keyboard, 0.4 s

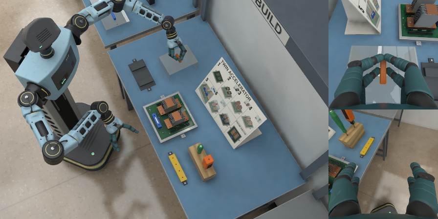R -209 1837 656, 52 71 -48, -68 0 -73, 112, tips 19 -66 131, 19 66 131, -19 66 131, -19 -66 132. L 75 1926 1190, 30 77 -57, -88 0 -47, 0, tips 19 8 128, 19 -5 126, -19 -13 130, -19 13 130. Base. Camera 2907, -1 91 41, 100 1 0

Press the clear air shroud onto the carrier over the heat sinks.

L> a8 r64 s74 q23 j1 thumb 0 -12 -7 index 0 17 -11 middle 0 16 -10 ring 0 -16 -10
